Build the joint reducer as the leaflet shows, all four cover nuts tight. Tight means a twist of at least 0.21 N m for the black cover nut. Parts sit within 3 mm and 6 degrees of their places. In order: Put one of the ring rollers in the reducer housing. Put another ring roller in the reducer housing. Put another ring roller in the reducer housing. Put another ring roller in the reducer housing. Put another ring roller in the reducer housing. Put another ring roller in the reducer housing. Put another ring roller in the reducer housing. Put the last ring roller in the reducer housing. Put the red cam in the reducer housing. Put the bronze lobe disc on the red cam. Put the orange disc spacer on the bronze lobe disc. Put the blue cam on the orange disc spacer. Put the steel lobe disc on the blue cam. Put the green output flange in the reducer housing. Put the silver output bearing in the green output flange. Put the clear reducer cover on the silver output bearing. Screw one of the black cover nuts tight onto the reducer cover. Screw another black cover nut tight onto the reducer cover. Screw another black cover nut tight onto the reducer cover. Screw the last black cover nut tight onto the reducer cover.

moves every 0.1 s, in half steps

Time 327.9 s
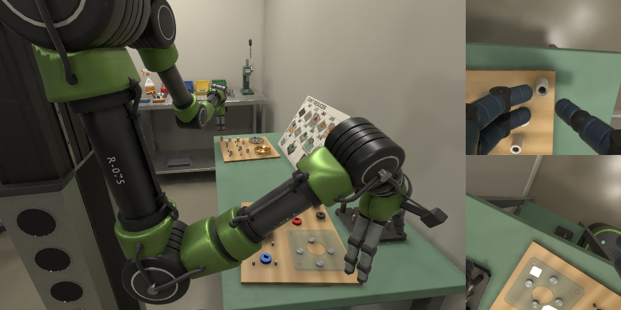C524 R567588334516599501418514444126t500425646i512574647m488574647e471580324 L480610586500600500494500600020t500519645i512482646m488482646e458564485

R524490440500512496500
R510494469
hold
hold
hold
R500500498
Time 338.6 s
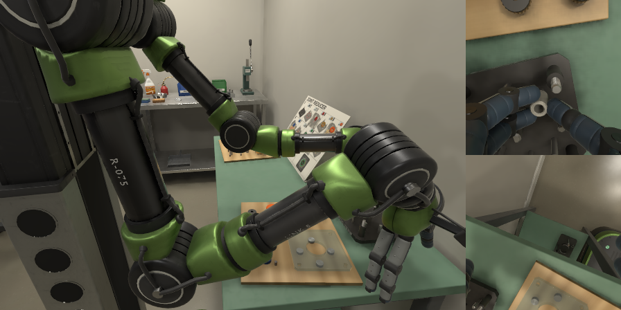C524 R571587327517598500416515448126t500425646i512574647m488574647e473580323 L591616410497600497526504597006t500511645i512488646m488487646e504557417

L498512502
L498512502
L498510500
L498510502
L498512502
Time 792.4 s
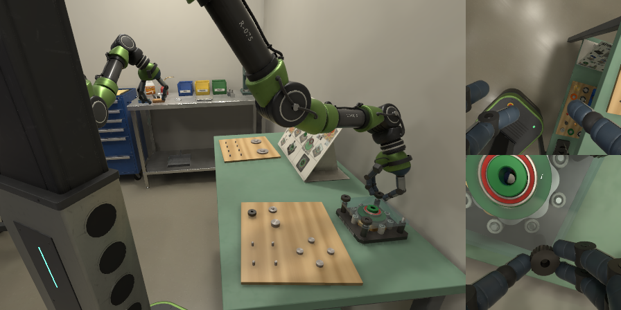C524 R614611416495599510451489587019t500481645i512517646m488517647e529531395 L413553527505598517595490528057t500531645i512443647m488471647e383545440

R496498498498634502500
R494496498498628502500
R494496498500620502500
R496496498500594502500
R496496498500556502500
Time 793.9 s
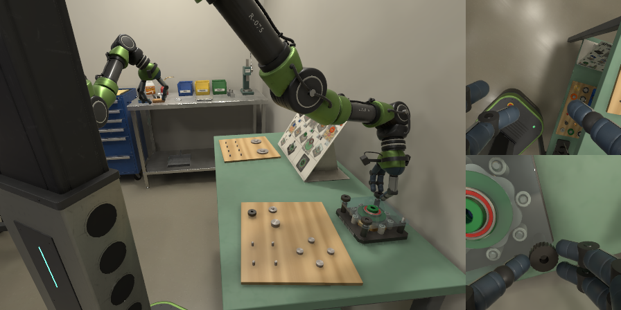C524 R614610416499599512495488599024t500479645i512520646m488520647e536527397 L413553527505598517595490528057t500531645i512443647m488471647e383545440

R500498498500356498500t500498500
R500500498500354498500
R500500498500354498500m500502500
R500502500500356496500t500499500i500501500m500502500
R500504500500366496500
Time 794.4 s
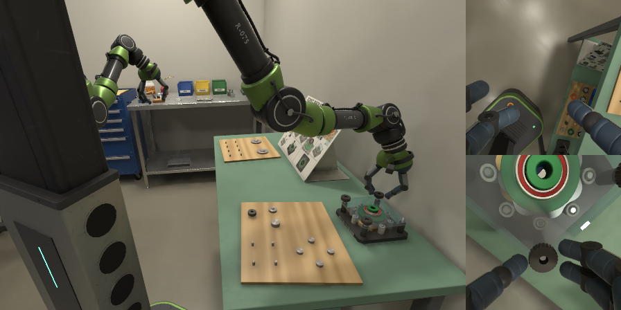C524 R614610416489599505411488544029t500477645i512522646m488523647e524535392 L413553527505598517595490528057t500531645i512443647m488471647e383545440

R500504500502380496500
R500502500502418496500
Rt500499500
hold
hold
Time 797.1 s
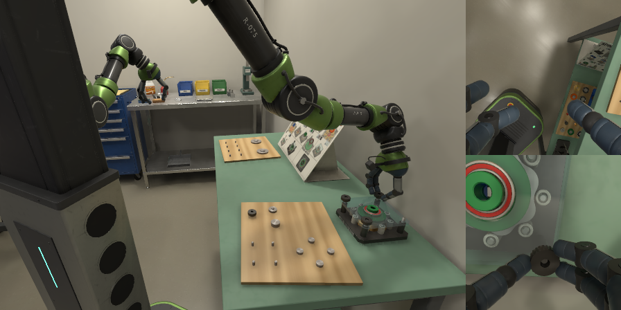C524 R613611416498599511478489597019t500481645i512517646m488517647e532529396 L413553527505598517595490528057t500531645i512443647m488471647e383545440

R496496498498628500500
R496496498498620500500
R496496498498594500500
R496496498500556502500
hold
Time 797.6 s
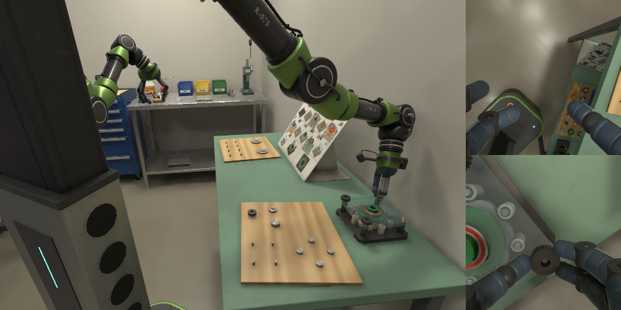C524 R613611416505599509545490589019t500481644i512517646m488518646e543520399 L413553527505598517595490528057t500531645i512443647m488471647e383545440

hold
R498496498500502500500
hold
hold
R498494498500486498500t500507498i500493498m500493498
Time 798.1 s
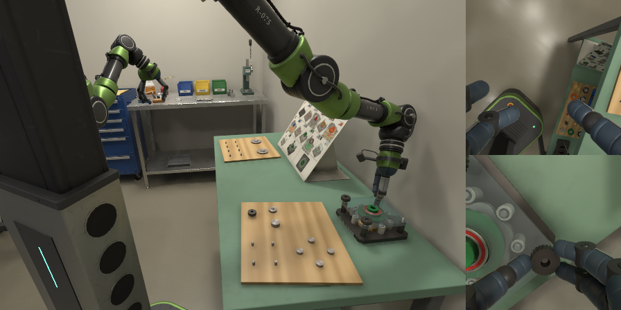C524 R613611416504599509546490588019t500481644i512518646m488518646e544519399 L413553527505598517595490528057t500531645i512443647m488471647e383545440

R498492498500466500500t500502499i500498499m500498499
R500490498502428500500t500499500i500501500m500501500
R502490498502394500500t500498500i500502500m500502500
R500492498500370498500t500497500i500503500m500504500
R498494498500360498500i500503500
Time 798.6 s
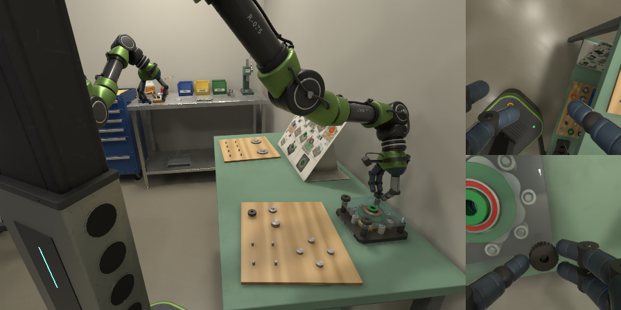C524 R614610416498599511485488598025t500478645i512520647m488520647e536526397 L413553527505598517595490528057t500531645i512443647m488471647e383545440

R498496498500356498500
R500498500500354498500i500502500m500502500
R500500500500354496500t500499501i500502500m500502500
R500502500500356496500
R500504500500366496500t500499501
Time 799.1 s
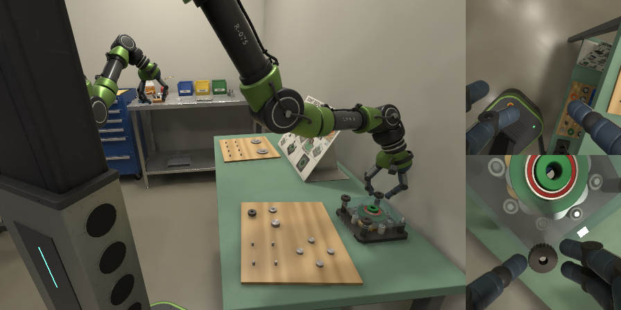C524 R614610416489599504407488535030t500476646i512523647m488523647e524535392 L413553527505598517595490528057t500531645i512443647m488471647e383545440

R500504500500380496500t500499500
R502504500502418496500
R500502498
hold
R498498498
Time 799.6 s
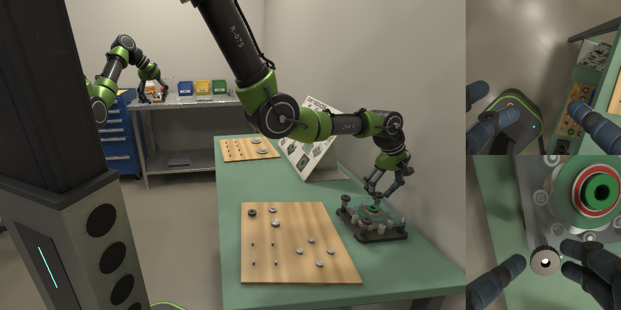C524 R614611416490599499401490490031t500475645i512524647m488524647e521537389 L413553527505598517595490528057t500531645i512443647m488471647e383545440

hold
R498498498500500500500
Rt500505500i500494500m500495500
hold
Rt500505500m500495500
Rt500505500i500494500m500495500
Rt500501500i500497500m500499500
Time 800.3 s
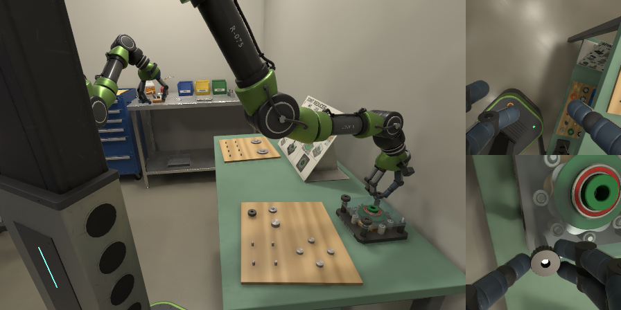C524 R614611416490599499401490490021t500480646i512518647m488519647e521537389 L413553527505598517595490528057t500531645i512443647m488471647e383545440

Rt500504498i500496498m500496498
Rt500509496i500493497m500493497
hold
R498496498500518500500
R498496498500550500500t500507498
R498496498500584500500
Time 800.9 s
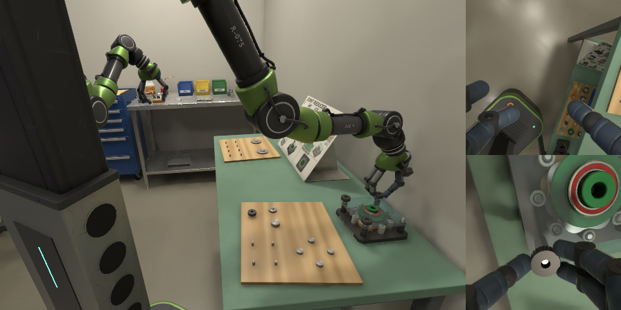C524 R614611416489599500401489500019t500481645i512517647m488518646e521537389 L413553527505598517595490528057t500531645i512443647m488471647e383545440

R496496496500610500500
R496496496500624500500t500508497m500493498
R496496496498630500500t500510497i500493498m500493498
R496496496498632500500t500511496i500492497m500492497
R496496498498634500500t500511496m500491497
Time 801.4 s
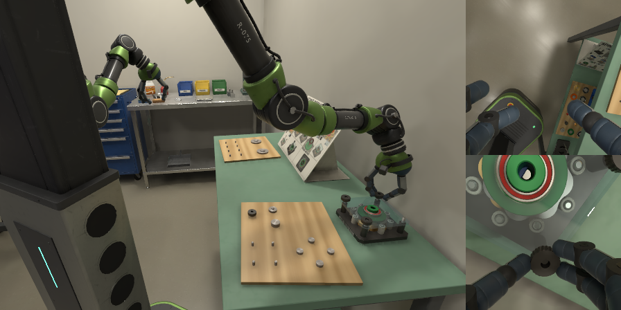C524 R614611416493599509435488576019t500481645i512517646m488518646e527533394 L413553527505598517595490528057t500531645i512443647m488471647e383545440

R496496498498634500500
R496496498498632500500
R496496498498628502500
R496496498498620502500
R496494498500594502500
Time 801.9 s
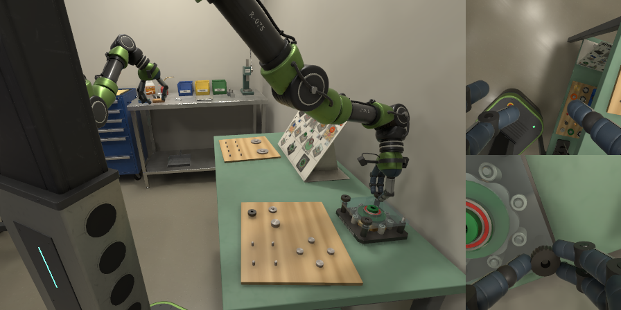C524 R613611416503599510523489597019t500481645i512517646m488518646e540523398 L413553527505598517595490528057t500531645i512443647m488471647e383545440

R498494498500556502500
R498494498500526502500
hold
hold
hold
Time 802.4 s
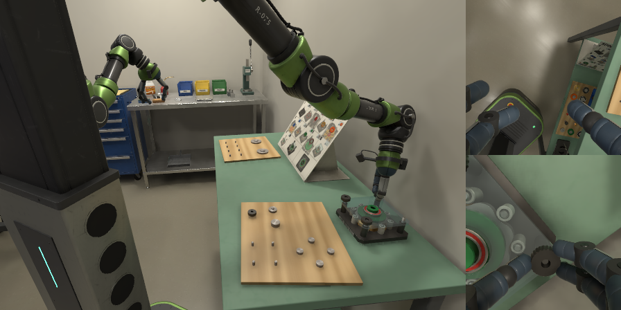C524 R613611416505600509547490588019t500482645i512517646m488518646e544519399 L413553527505598517595490528057t500531645i512443647m488471647e383545440

hold
hold
R500492498502486500500t500507498i500494498m500494498
R500490498502466500500t500502499i500498499m500498499
R502488498502428498500t500499500i500501500m500501500
R502488498502392498500t500498500i500502500m500502500
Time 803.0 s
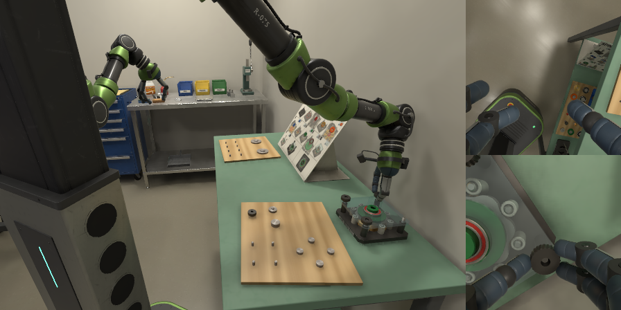C524 R614610415503599510531489595021t500480645i512519647m488518646e541522398 L413553527505598517595490528057t500531645i512443647m488471647e383545440

R500492498500368500500t500497500i500503500m500504500
R498494500500358500500t500497500m500504500
R498496500500356498500t500498500i500503500
R500498500500356498500m500502500
R500500498500356496500t500499500
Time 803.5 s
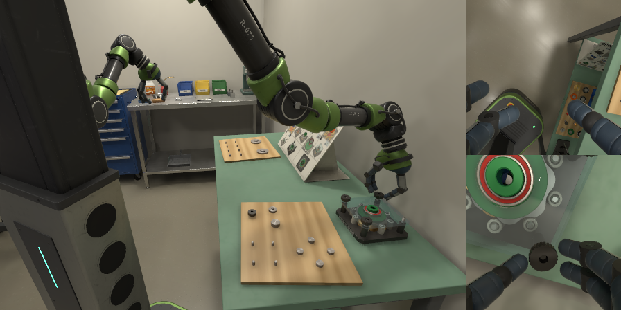C524 R614610416492599509437488577028t500477645i512523647m488523646e528532394 L413553527505598517595490528057t500531645i512443647m488471647e383545440

R500502500500356496500
R498504500500364496500t500499500
R500504500502380496500
R502504500502418496500
hold
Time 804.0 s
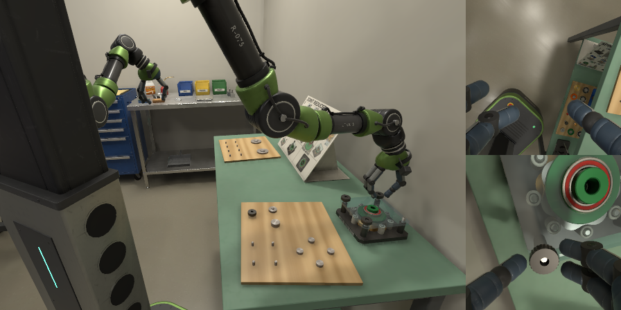C524 R614611416489599500401489497030t500476645i512523647m488523646e521537389 L413553527505598517595490528057t500531645i512443647m488471647e383545440

hold
R498498498500496500500
hold
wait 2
Rt500504501i500494500m500496501
hold
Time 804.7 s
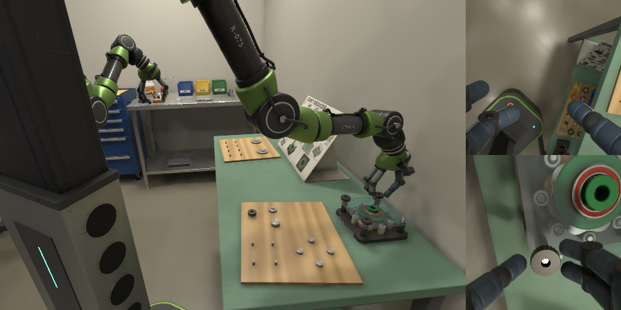C524 R614611416490599499401490490029t500476645i512522647m488523646e521537389 L413553527505598517595490528057t500531645i512443647m488471647e383545440

Rt500505500i500494500m500495500
Rt500506500i500494500m500494500
Rt500501499i500498499m500498499
Rt500505498i500495498m500496498
Rt500510496i500492497m500493497
Rt500513495i500490496m500490496
R498496498500518500500m500491497
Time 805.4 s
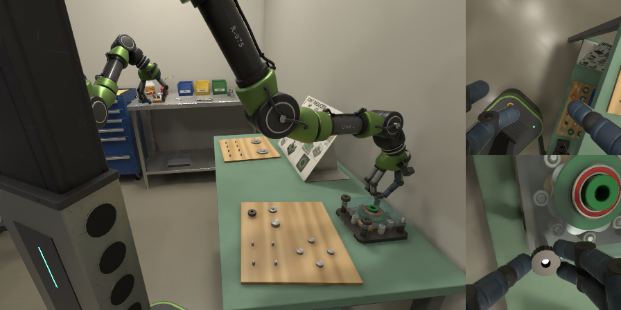C524 R614611416490599499401490491019t500482645i512517647m488519646e521537389 L413553527505598517595490528057t500531645i512443647m488471647e383545440

R496496498500550500500t500511496
R496496498500586500500m500491497
R496496496500610500500
R496496496500624500500
R496496496500630500500
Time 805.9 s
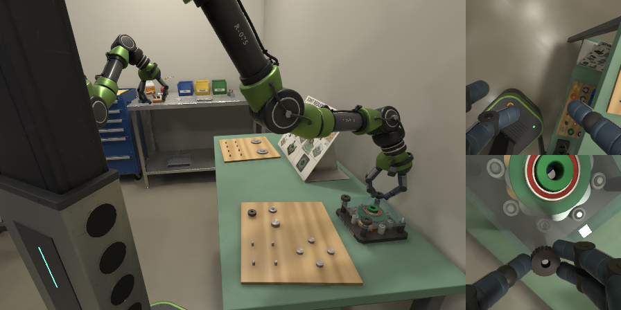C524 R614611416490599507417488554019t500481645i512517646m488518646e524535392 L413553527505598517595490528057t500531645i512443647m488471647e383545440

R496496498498632500500
R496496498498634500500
R496496498498634500500
R496496498498634500500
R496496498498628502500
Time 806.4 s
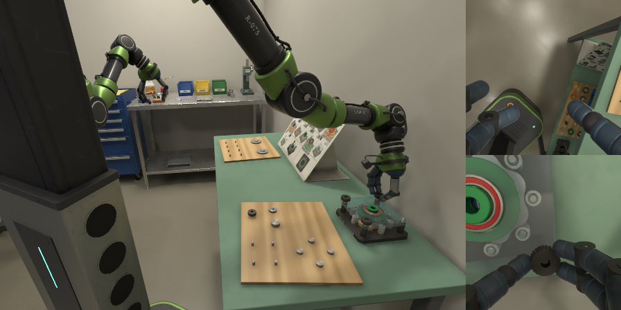C524 R613611415500599512497488599019t500481645i512517646m488518646e534528397 L413553527505598517595490528057t500531645i512443647m488471647e383545440

R496496498498620502500
R496494498498594502500
R498494498498558502500
hold
hold
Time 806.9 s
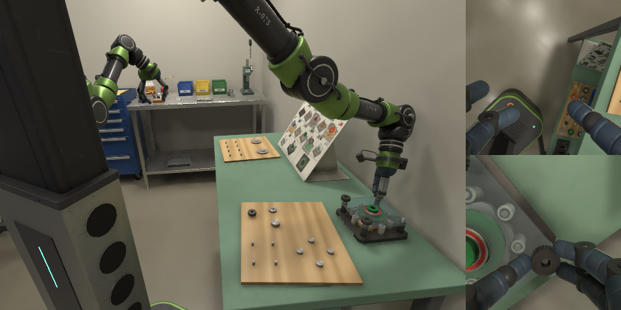C524 R613611416505600509546490588019t500481645i512517646m488518646e543520399 L413553527505598517595490528057t500531645i512443647m488471647e383545440

hold
hold
R500492498502486500500t500508497i500493498m500494498
R500490498502466500500t500503499i500498499m500498499
R502488498502428500500t500499500i500501500m500501500
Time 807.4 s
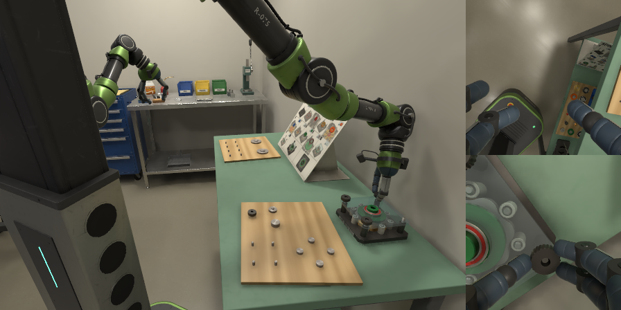C524 R613611415503599510536490593020t500481645i512519647m488518646e543521399 L413553527505598517595490528057t500531645i512443647m488471647e383545440

R502488498502392500500t500498500i500502500m500502500
R500492500500368498500t500497500i500502499m500504500
R498496500500358498500t500497500i500502499m500504500
R498496500500356498500i500503500
R498498498500356498500t500498500m500502500
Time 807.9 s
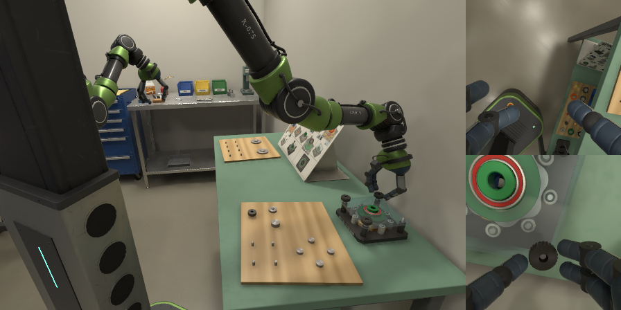C524 R614609416493599510445488583028t500477645i512522646m488522646e531531395 L413553527505598517595490528057t500531645i512443647m488471647e383545440

R498500498500356498500i500502500
R498502498500358496500t500499500
R500504500500364496500i500501500
R500504500502380496500
R502502500502418496500
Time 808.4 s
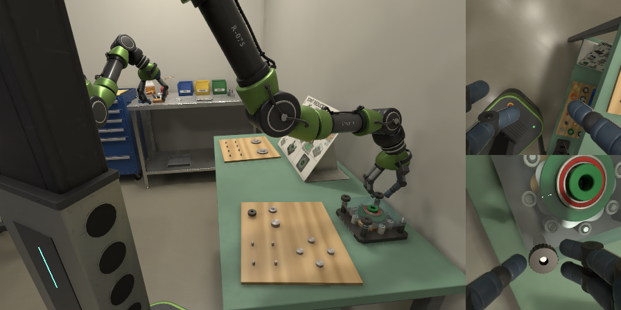C524 R614610416489599500401489502030t500476645i512523646m488523646e522537390 L413553527505598517595490528057t500531645i512443647m488471647e383545440

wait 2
R498498498500496500500
hold
R498498498
hold
Rt500504500i500496500m500496500
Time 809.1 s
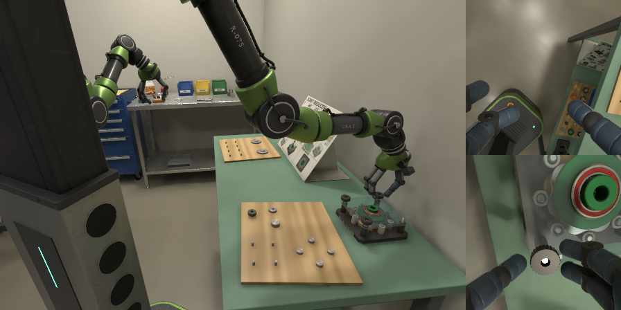C524 R614611416489599499401489490030t500476645i512523646m488523646e521537389 L413553527505598517595490528057t500531645i512443647m488471647e383545440

hold
Rt500504500i500496500
Rt500504500i500496500m500496500
Rt500504500i500496500m500501500
Rt500499500i500499500
R498498498500518500500t500504499i500498499m500497499
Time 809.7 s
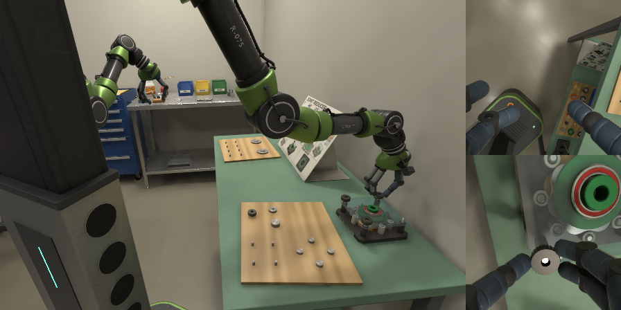C524 R614611416489599499401489491023t500480646i512519647m488521646e521537389 L413553527505598517595490528057t500531645i512443647m488471647e383545440

R496498498500550500500t500508497i500494498m500493498
R496498498500584500500t500507498i500496499m500495499
R496498498500610500500i500495499m500495499
R496498496500624500500t500508497i500495498m500494498
R496498496500632500500t500509496i500494498
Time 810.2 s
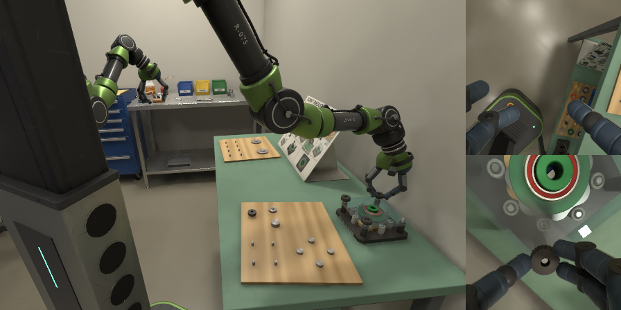C524 R614611416490599507417488554020t500481645i512517646m488519646e524535392 L413553527505598517595490528057t500531645i512443647m488471647e383545440

R496498496498632500500t500511496i500493498m500493498
R496498498498634500500
R496496498496632500500
R496496498498634500500i500493497
R494496498498628502500
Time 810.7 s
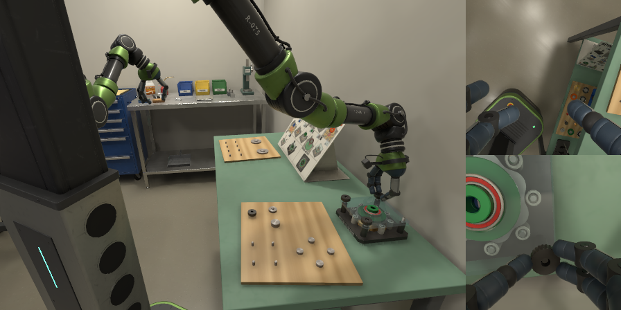C524 R613611415500599512496488599019t500482645i512517646m488518646e534528397 L413553527505598517595490528057t500531645i512443647m488471647e383545440

R496496498498620502500
R498496498498594502500
R498496498498558502500
hold
hold
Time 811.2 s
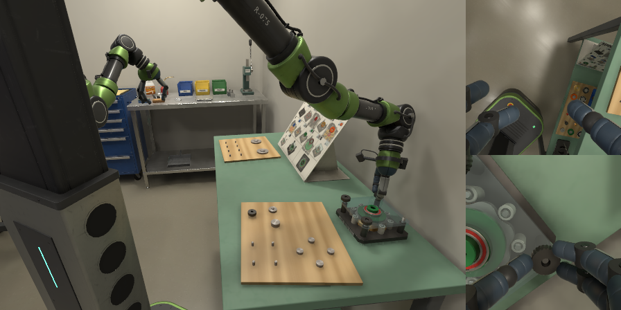C524 R613611416505599509545490589019t500482645i512517645m488519646e543520399 L413553527505598517595490528057t500531645i512443647m488471647e383545440

hold
Ri500494499m500492497
Rt500507497i500496499m500493498
R500496498502488500500t500502499i500498499m500498499
R502494498502468500500t500499500i500501500m500501500
R502494498502428498500t500498500i500502500m500502500
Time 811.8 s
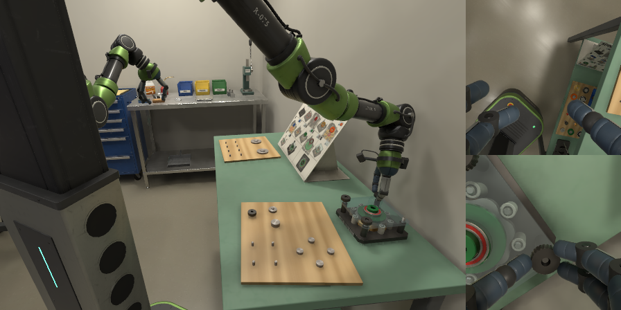C524 R613610415503599510536489593021t500480645i512518646m488520646e542521398 L413553527505598517595490528057t500531645i512443647m488471647e383545440

R504492500502392498500t500497500i500503500m500503500
R500494500500368500500
R500494500498358500500
R498496498498354498500
R498498498498354496500t500498500i500501500
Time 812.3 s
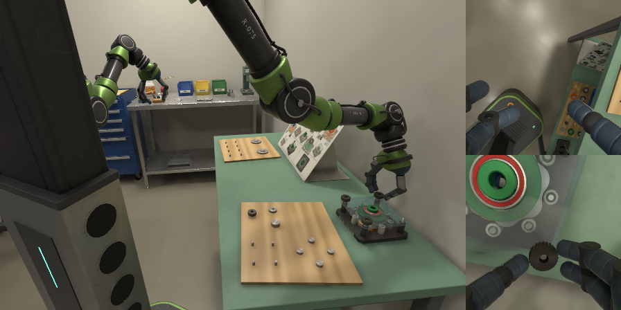C524 R614610416493599509444488582026t500478645i512520646m488523646e531530395 L413553527505598517595490528057t500531645i512443647m488471647e383545440

R498500498493354486500i500502501m500501500
R496502500490354479500t500498501i500502501
R496504500492362478500i500502501
R498504500497378484500
R500502500501418492500i500501500
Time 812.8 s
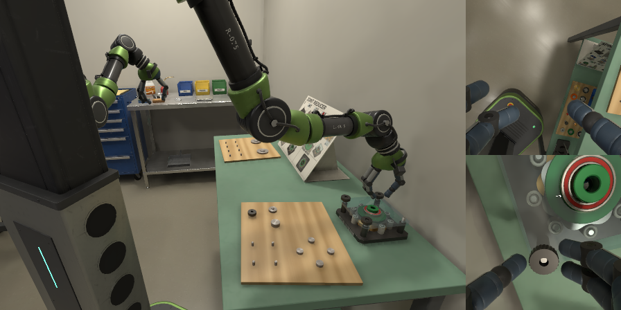C524 R614611416499600499400499499030t500476646i512523647m488523646e517539389 L413553527505598517595490528057t500531645i512443647m488471647e383545440

R500500498502458496500i500501500
hold
hold
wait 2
R498500500
hold
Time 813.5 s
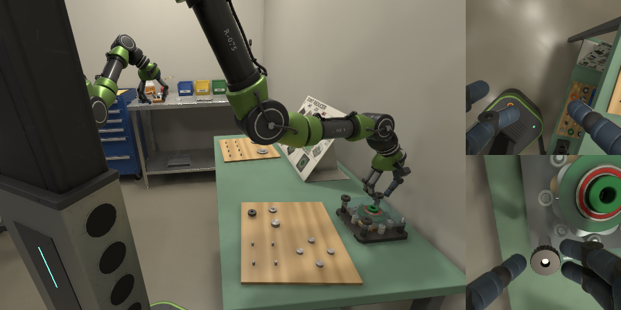C524 R614611416500600500401500488031t500476646i512523647m488523646e515540387 L413553527505598517595490528057t500531645i512443647m488471647e383545440

R498502500
R498502498
R498502498
R498502498
hold
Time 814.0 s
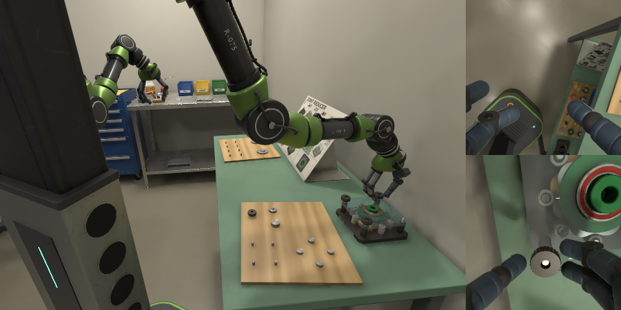C524 R614612416500600500401500488031t500476646i512523646m488523646e515540387 L413553527505598517595490528057t500531645i512443647m488471647e383545440

R498502498
R498504498
R498498498
hold
hold
Ri500501501
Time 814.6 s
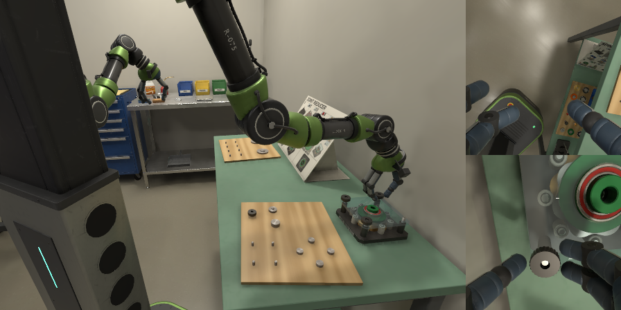C524 R614612416500600500401500488030t500476646i512523646m488523646e515540387 L413553527505598517595490528057t500531645i512443647m488471647e383545440

hold
hold
R498498500t500504500i500497500m500497500
Rt500505500i500495500m500496500
R500498500t500505500i500494500m500496500
Rt500505500i500495500m500496500
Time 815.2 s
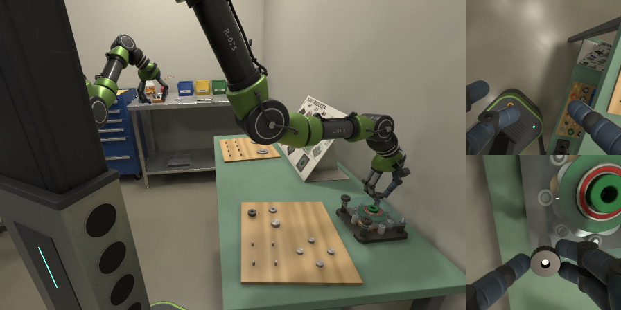C524 R614611416500600500401500488022t500480646i512519647m488520646e515540387 L413553527505598517595490528057t500531645i512443647m488471647e383545440

Rt500501500i500494500m500496501
Rt500502499i500498499m500499500
Rt500512495i500491496m500492497
Rt500523490i500483493m500485494
Rt500528485i500478490m500479491
R498498498500502500500t500527486
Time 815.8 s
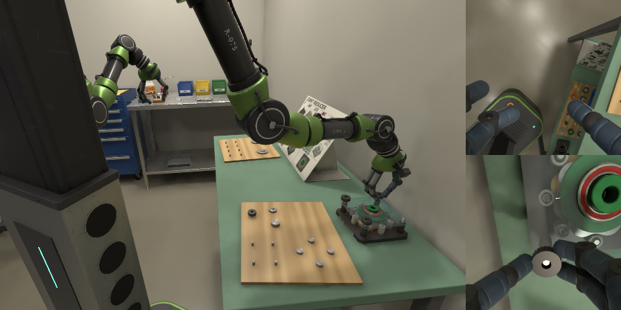C524 R614612416500600500401500488017t500483644i512517646m488518646e516540387 L413553527505598517595490528057t500531645i512443647m488471647e383545440

R498496498500516500500i500478491m500479491
R498496498500532500500
R498496498500546498500
R498496498500550498500
R498498500500490500500
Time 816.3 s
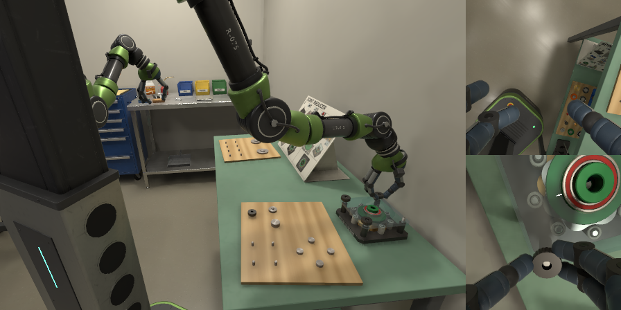C524 R614612416500600500401500511017t500483644i512516646m488519646e516539389 L413553527505598517595490528057t500531645i512443647m488471647e383545440

hold
Rt500525487i500481492m500477490
hold
hold
R496496502500508500500
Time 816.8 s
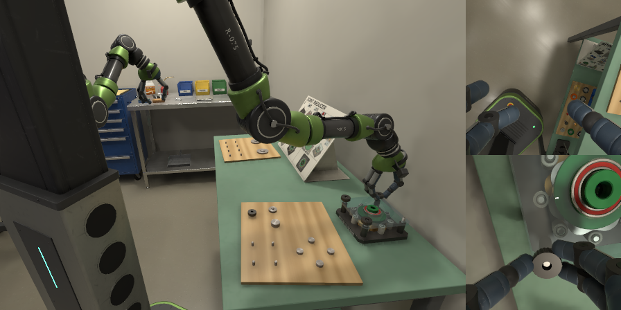C524 R614612416499600500400499498017t500484644i512516646m488519646e516539388 L413553527505598517595490528057t500531645i512443647m488471647e383545440

R496496504500518500500
R496496504500524500500
R496496506500526498500
R498496506500528498500
R499496508500526498500
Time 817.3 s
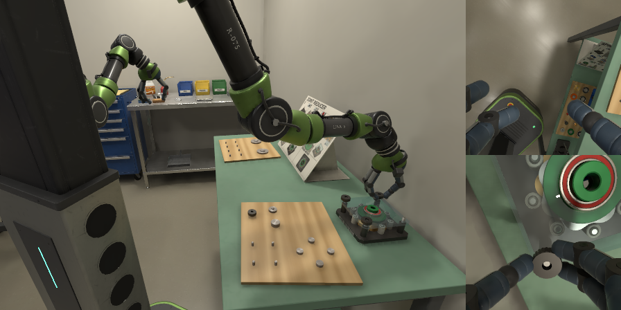C524 R614612416499600499401499515017t500483644i512516646m488519646e517539389 L413553527505598517595490528057t500531645i512443647m488471647e383545440

R499496508502522500500
R499496508502516500500
R499496510502514500500
R499496510500512498500
R501496510500512498500
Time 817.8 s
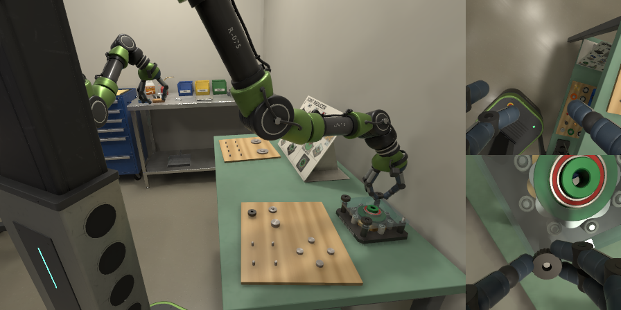C524 R614612415499600499403499525016t500484644i512515646m488519646e518538390 L413553527505598517595490528057t500531645i512443647m488471647e383545440

R501496510502510498500t500524488m500476489
R501496512502510498500
R501496512502510498500
R501494512502510498500
R501494512502512500500
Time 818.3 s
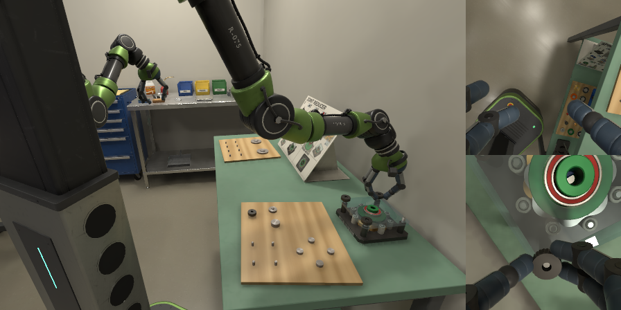C524 R614612415499600499405499531016t500483644i512515646m488519646e519538391 L413553526505598517595490528057t500531645i512443647m488471647e383545440

R501494512502512500500
R501494512502512498500
R501494512502510498500
R501494512502510498500
R503494512502510498500
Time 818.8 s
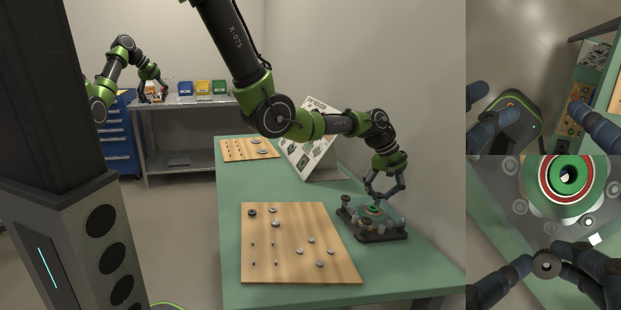C524 R614612415499600499407499537016t500483644i512515646m488519646e519538391 L413553527505598517595490528057t500531645i512443647m488471647e383545440

R503496512502512498500
R503494512502512498500
R503494512502512500500
R503494512502516500500
R503494512502522498500
